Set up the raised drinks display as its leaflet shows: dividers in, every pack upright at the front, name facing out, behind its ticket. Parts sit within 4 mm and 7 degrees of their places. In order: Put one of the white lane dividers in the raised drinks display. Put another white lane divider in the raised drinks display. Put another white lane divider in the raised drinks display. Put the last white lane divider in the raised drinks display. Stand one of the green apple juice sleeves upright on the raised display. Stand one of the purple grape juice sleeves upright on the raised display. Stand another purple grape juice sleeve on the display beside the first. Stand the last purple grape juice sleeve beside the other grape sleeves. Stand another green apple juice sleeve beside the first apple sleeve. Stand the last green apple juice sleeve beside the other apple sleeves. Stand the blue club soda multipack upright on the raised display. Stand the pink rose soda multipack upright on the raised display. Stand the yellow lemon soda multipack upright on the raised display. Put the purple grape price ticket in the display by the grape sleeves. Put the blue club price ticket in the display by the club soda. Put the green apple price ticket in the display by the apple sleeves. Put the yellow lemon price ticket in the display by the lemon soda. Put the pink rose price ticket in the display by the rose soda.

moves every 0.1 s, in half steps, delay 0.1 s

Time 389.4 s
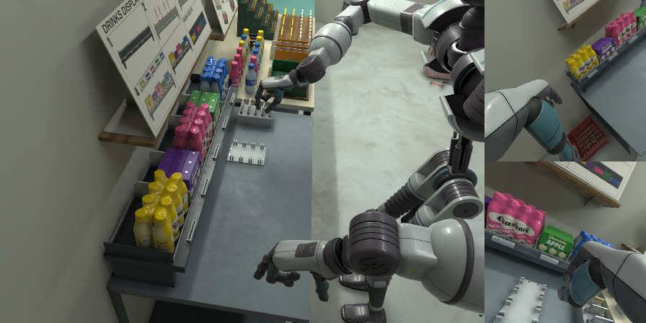C542 R532720581473596495408476530005t522540653i524576655m509555593e644640662 L534683354500600500595500469085t521514652i522370652m509446593e669627324

R530518606505504504500e585478524
R529518604505504504500
R530520603505504504500 L500502500
R530518603506504505500
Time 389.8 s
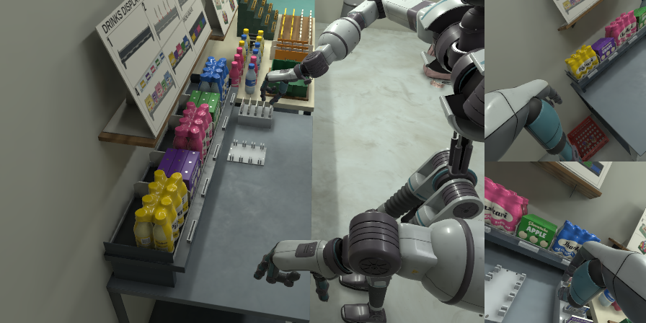C542 R539724604471596499409473531005t522540653i524576655m509555593e662636667 L534683354500600500595500469085t521514652i522370652m509446593e669627324

R529520597506504505500
R523530579505504504500
R516540555503504505500
R507544527
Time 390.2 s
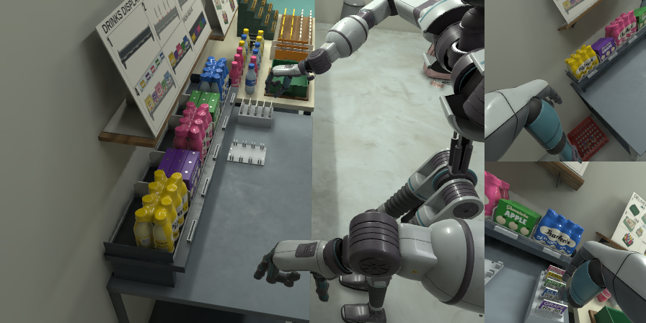C542 R544729623468595504411468532005t522539653i524576655m509555593e671634668 L534683354500600500595500469085t521514652i522370652m509446593e669627324

R501540509
R500524500
hold
hold
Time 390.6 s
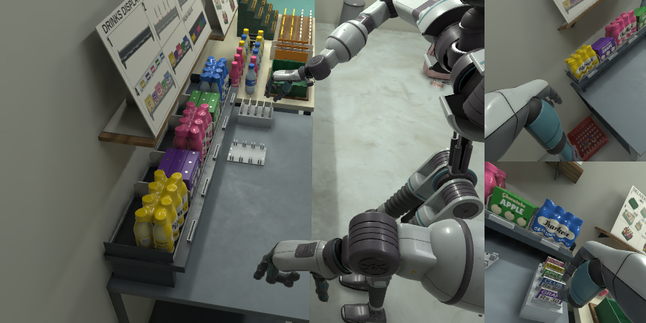C542 R545736625467594505411467533005t522539653i524576655m509555593e670636668 L534683354500600500595500469085t521514652i522370652m509446593e669627324

R500500500
hold
hold
hold
